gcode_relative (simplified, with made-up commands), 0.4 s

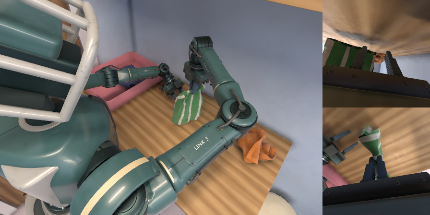R 536 -44 982, 2 0 -100, -28 -96 -1, 7. L 607 45 806, -3 -81 -58, 100 -3 0, 45. Base. Camera 19 -340 1475, 50 47 -72, 70 -72 2

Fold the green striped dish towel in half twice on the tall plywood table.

T1 G91 G1 X0.0 Y0.0 Z0.0 A0.0 B0.0 C0.0 S4.0
